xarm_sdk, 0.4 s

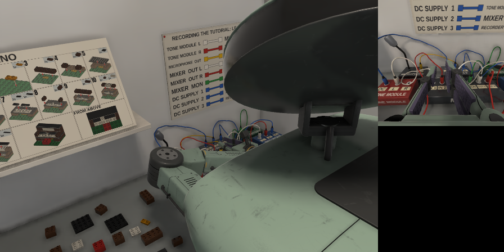R 749 -310 148, 99 -1 -15, -1 -100 -2, 20. Base. Camera -19 294 706, 78 -45 -43, -53 -84 -8
arm.set_servo_cartesian([749.2, -310.4, 147.9, -173.0, -81.3, -7.4])
arm.set_gripper_position(142)
base.move(0.0, 0.0, 0.0)

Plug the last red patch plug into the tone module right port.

arm.set_servo_cartesian([723.7, -275.9, 182.2, -138.8, -57.2, -43.9])
